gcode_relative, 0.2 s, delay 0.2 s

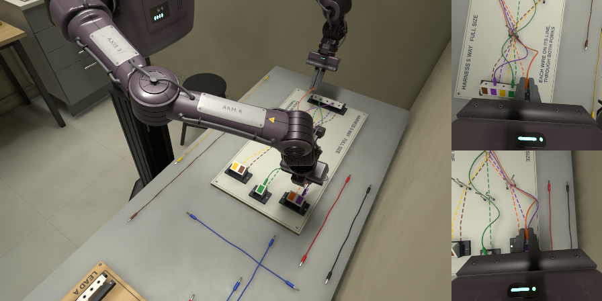R 630 -36 102, 9 43 -90, 99 2 11, 6. L 468 389 104, 1 -42 -91, -100 -5 1, 6. Base. Camera 735 -578 772, -39 55 -74, 82 57 -1

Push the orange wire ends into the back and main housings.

T1 G91 G1 X-3.4 Y-0.1 Z-11.7 A1.0 B1.3 C-0.3 S0.0
T2 G91 G1 X1.2 Y-0.8 Z-11.7 A-1.2 B-0.2 C-0.7 S0.0
